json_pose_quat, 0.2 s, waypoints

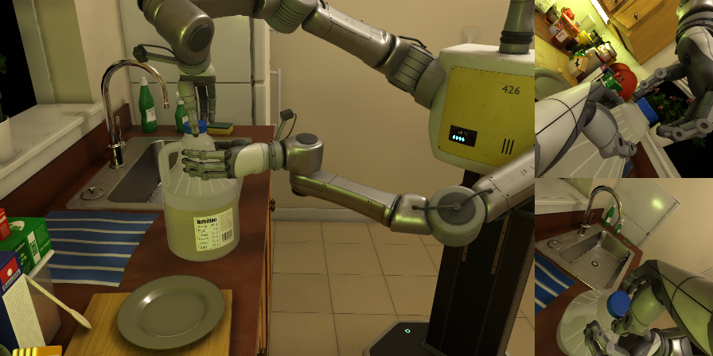R 672 -386 298, 0 0 -100, -68 -73 0, 61, tips 12 12 134, 25 89 135, 6 89 135, -11 90 131. L 670 -380 240, 41 -91 0, -91 -41 0, 72, tips 12 -10 134, 26 -97 136, 7 -101 135, -10 -104 131. Camera 1151 361 576, -61 -67 -42, -74 68 -1
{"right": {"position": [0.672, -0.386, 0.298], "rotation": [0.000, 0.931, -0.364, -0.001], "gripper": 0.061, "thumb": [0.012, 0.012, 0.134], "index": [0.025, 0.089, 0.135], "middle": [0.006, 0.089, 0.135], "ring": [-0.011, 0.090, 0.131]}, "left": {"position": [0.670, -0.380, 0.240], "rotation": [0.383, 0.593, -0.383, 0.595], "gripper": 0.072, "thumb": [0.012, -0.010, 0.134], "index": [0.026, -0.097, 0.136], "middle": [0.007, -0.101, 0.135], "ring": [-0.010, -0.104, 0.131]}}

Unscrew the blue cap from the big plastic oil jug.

{"right": {"position": [0.673, -0.387, 0.298], "rotation": [0.000, 0.932, -0.363, -0.002], "thumb": [0.013, 0.012, 0.134], "index": [0.025, 0.090, 0.135], "middle": [0.006, 0.090, 0.136]}, "left": {"position": [0.666, -0.384, 0.237], "rotation": [0.385, 0.593, -0.386, 0.593], "gripper": 0.058, "thumb": [0.016, -0.053, 0.124], "index": [0.023, -0.067, 0.132], "middle": [0.007, -0.083, 0.133], "ring": [-0.011, -0.096, 0.132]}}
